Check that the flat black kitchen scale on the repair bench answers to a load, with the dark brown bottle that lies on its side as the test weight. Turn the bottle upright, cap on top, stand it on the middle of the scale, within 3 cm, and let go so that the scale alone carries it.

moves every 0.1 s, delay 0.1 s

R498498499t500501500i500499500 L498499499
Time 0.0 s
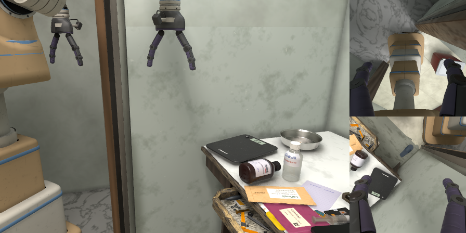C518 R496527457500600500413500549126t500426646i500574647e483440407 L400529504500600500587500451126t500575646i500426647e352450527

R501501498t500503501i500496502
R506506496501501499500t500511504i500483505
R515514492502504497500t500504500i500496500
R525523487504506495500t500503499i500499498
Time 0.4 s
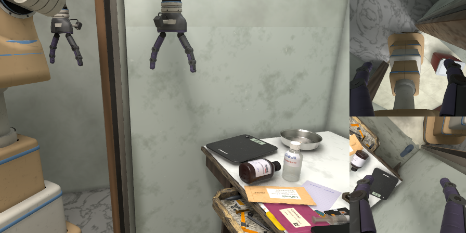C518 R499530456501600501414500551114t500433649i500563650e484443405 L400530504500600500587500451126t500575646i500426647e353450527

R534531481506509493500t500500499i500505498
R540536478508512491500t500508502i500487502
R544537476509514489500t500503499i500498499
R544537476510515487500t500503498i500493498
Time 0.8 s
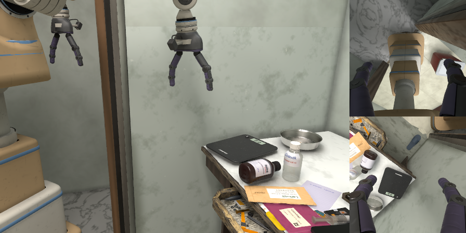C518 R516544448512599510423503564106t500437648i500560649e488458393 L400530504500600500587500451126t500575646i500426647e353450527

R541537478510515487500t500506498i500496498e499536473
R539538480510515487500t500505501i500494501e496515483
R540537478510516486500t500502500i500497500e497506491
R541538479510516487500t500503499i500496499
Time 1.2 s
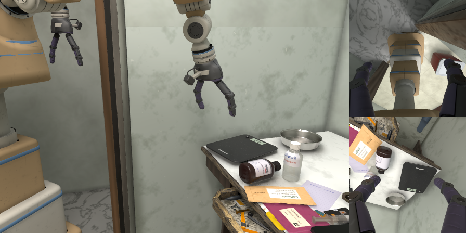C518 R531559441529594518437504578098t500442647i500556648e488467386 L400529504500600500587500451126t500575646i500426647e352450527

R541540479510515488500t500509499i500493499
R540541480510514488500t500501500i500498500
R534537482508512489500t500509500i500487500
R528534485506510491500t500501500i500497500 L498499500
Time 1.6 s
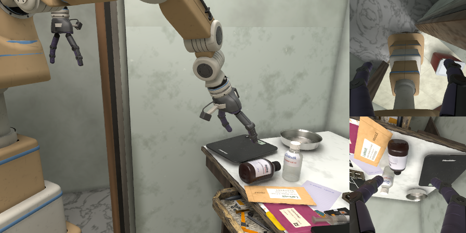C518 R549575433547586522455502589089t500446646i500551647e488475385 L400530504500600500587500451126t500575646i500426647e352450527

R520525490504506494500
R513516494502503496500t500501500
R506507497501502498500t500504500i500493499
R501502498t500512500i500481498
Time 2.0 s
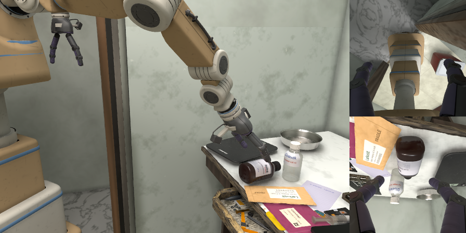C518 R557586429554581522462500592081t500450646i500547647e489488386 L400530504500600500587500451126t500575646i500426647e352450527

Rt500504500i500496500
Rt500498500i500507500
hold
Ri500508500
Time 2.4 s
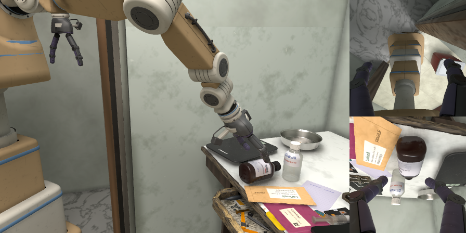C518 R557586429554581522462500593075t500453646i500544647e488489386 L400530504500600500587500451126t500575646i500426647e352450527

R498497500
R498496500
R498495500i500501500
hold
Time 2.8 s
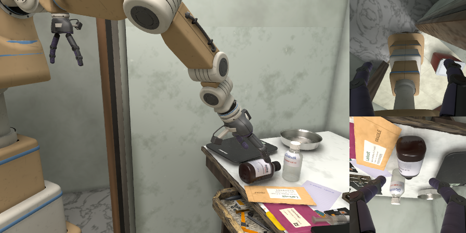C518 R557585429554581522462500593079t500452646i500547647e489488386 L400530504500600500587500451126t500575646i500426647e352450527

hold
hold
R501503502
R505509505500499499500i500499500
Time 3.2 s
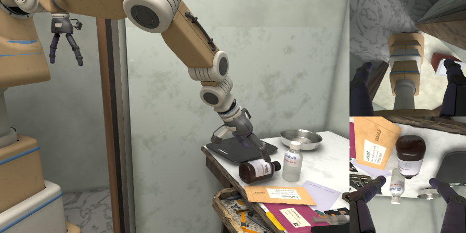C518 R557586429554581522462500593079t500452646i500548647e489489386 L400530504500600500587500451126t500575646i500426647e352450527

R511519508t500504500i500493500
R516526508i500496500
R515528508t500503500i500496500
R513524507t500502500i500497500
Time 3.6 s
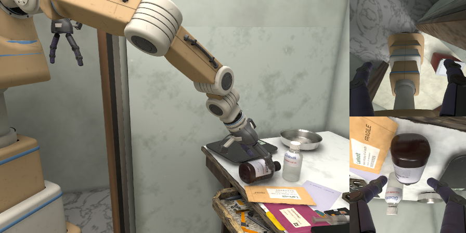C518 R564596433554581523461500592072t500455646i500543647e488504392 L400530504500600500587500451126t500575646i500426647e352450527

R508516505t500502500
R504509503500500499500t500503500
Ri500495500
Rt500500499i500499500
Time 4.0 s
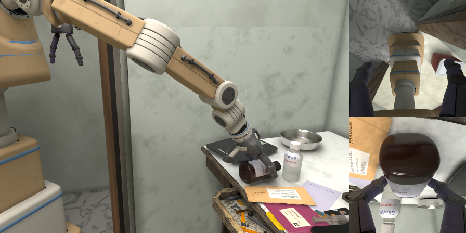C518 R567602434554581523461500592066t500458646i500540647e487511399 L400530504500600500587500451126t500575646i500426647e352450527

Rt500501500i500501500
R498498499500500500500t500505500i500495500
Ri500495500
Rt500505500
Rt500505500i500495500
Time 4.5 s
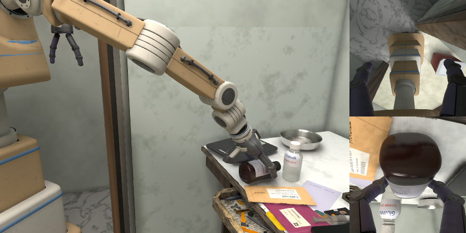C518 R567602434554581523461500592058t500462646i500536647e487511399 L400530504500600500587500451126t500575646i500426647e352450527

Rt500505500i500495500
Rt500501500i500498500
Rt500504499i500493499
Rt500506499i500490498
hold
Rt500507499i500489498
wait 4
R497497499
hold
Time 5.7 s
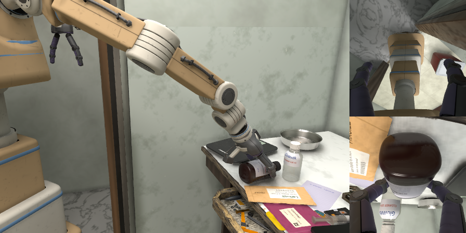C518 R567602434554581523461500592053t500465646i500534647e487511399 L400530504500600500587500451126t500575646i500426647e352450527

hold
hold
R498494500
R498490500
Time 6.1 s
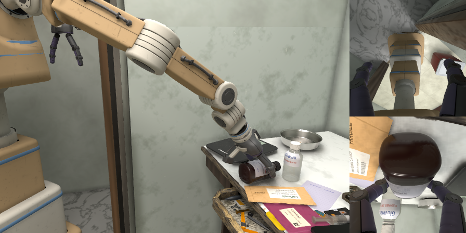C518 R566602434554581523461500592053t500465646i500534647e487511398 L400530504500600500587500451126t500575646i500426647e352450527

R498482500
R497476500
R496471502
R496469503
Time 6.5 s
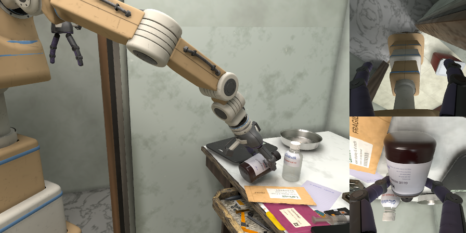C518 R566593435555581523461500592053t500465646i500534647e488504394 L400530504500600500587500451126t500575646i500426647e352450527

R496469505
R495474506
R496481505
R497486504
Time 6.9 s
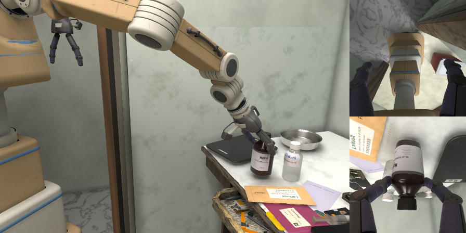C518 R565584437555581523461500592053t500465646i500534647e489498391 L400530504500600500587500451126t500575646i500426647e352450527

hold
hold
hold
hold
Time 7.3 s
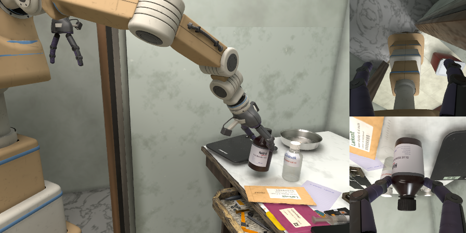C518 R565582438554581523461500592053t500465646i500534647e489496391 L400530504500600500587500451126t500575646i500426647e352450527

R497494505500499500500t500509498i500487497
R496491512501498499500t500514497i500480495
R495488525502496497500i500479495
R493486537503493496500t500515497
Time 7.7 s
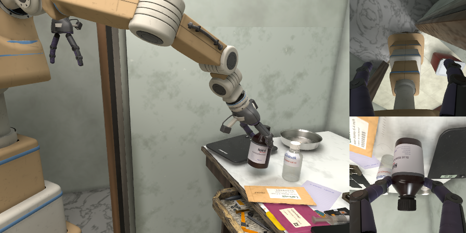C518 R564580443555580525458500591052t500465646i500533646e489496391 L400530504500600500587500451126t500575646i500426647e352450527

R492486549503491495500
R491488556504489494500
R491493558505488493500
R491500556505489494500
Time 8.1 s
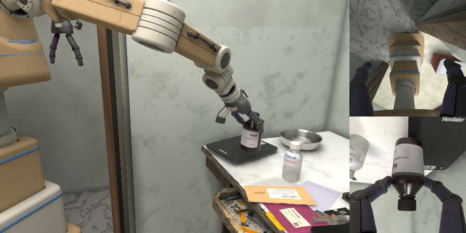C518 R562576465556574537446499584052t500465646i500533646e490502397 L400530504500600500587500451126t500575646i500426647e352450527

R492508546504492495500
R493514536502495497500
R495515520501498498500
R497512509
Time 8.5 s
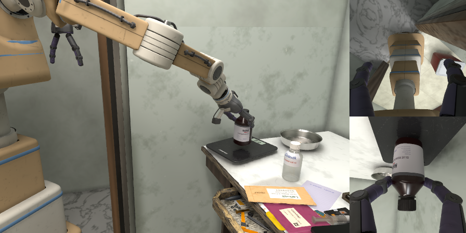C518 R560581480556570544439499579052t500465646i500533646e489509405 L400530504500600500587500451126t500575646i500426647e352450527

R498508501
R498504499
hold
hold
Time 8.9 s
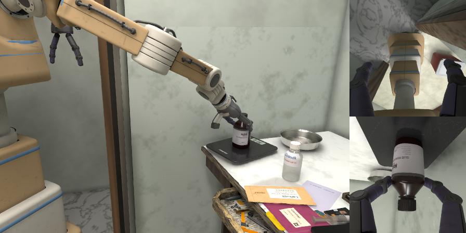C518 R560585481557569545439499579052t500465646i500533646e488513409 L400529504500600500587500451126t500575646i500426647e352450527

R498499499t500511498i500484497
Rt500504499i500494499
Rt500499500i500501500
Rt500497500i500503500
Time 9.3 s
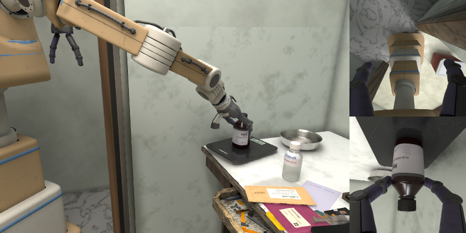C518 R560585481557569545439499579054t500464646i500534646e488513409 L400530504500600500587500451126t500575646i500426647e352450527

Rt500495500i500505500
Rt500489500i500511500
Rt500491500
Rt500495500i500506500
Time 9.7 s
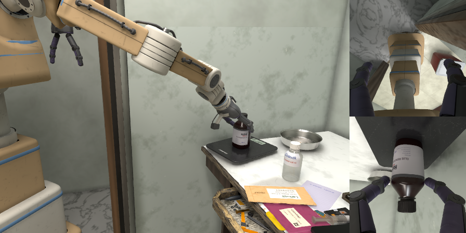C518 R560585481556569545439499579068t500457646i500541647e488513409 L400530504500600500587500451126t500575646i500426647e352450527

hold
hold
R498497499t500495500i500506500
R496494498t500493500i500508500
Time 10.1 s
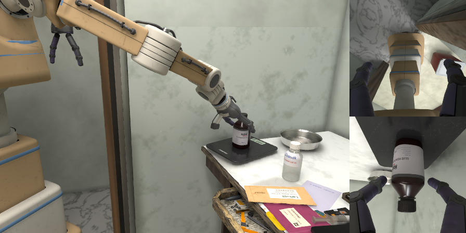C518 R560585481557569545439499579075t500454646i500545646e488513409 L400530504500600500587500451126t500575646i500426647e352450527

R493491495t500495500i500505500
R488484491t500494500i500507500
R484476487i500504500
R479467484t500493500i500508500
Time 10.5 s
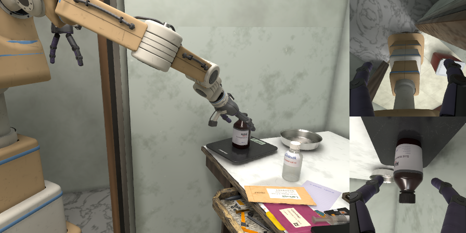C518 R556579478557569544439499579092t500445646i500554647e489508401 L400530504500600500587500451126t500575646i500426647e352450527

R476462482
R475459481i500504500
R476460482
R482468486
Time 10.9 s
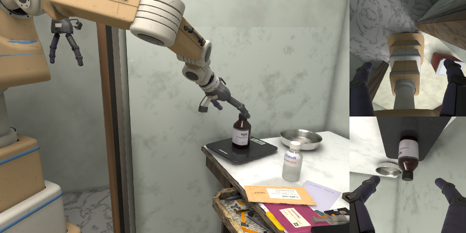C518 R546564471557569544439499579102t500441646i500559647e490492390 L400530504500600500587500451126t500575646i500426647e352450527

R488477491
R494489496
hold
hold
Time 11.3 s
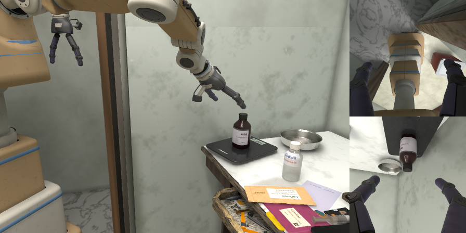C518 R543559468557569544439499579102t500441646i500559647e489485387 L400530504500600500587500451126t500575646i500426647e352450527

hold
R498497499
hold
hold
hold
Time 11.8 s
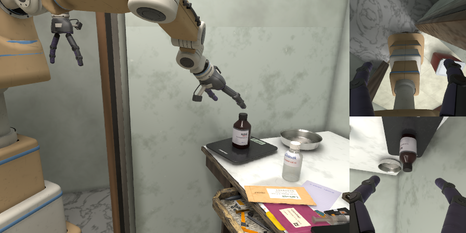C518 R543559468557569545439499579102t500441646i500559647e489485387 L400530504500600500587500451126t500575646i500426647e352450527

hold
hold
hold
hold
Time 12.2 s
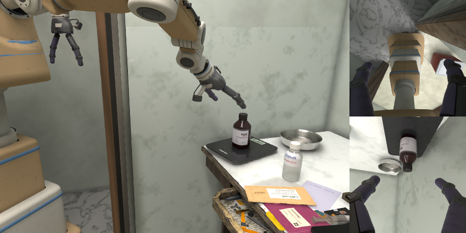C518 R543559468557569545439499579102t500441646i500559647e489485387 L400530504500600500587500451126t500575646i500426647e352450527

hold
hold
hold
hold
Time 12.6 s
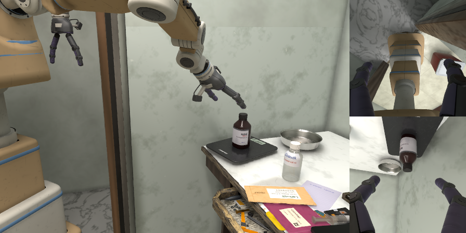C518 R543559468557569545439499579102t500441646i500559647e489485387 L400530504500600500587500451126t500575646i500426647e352450527

done
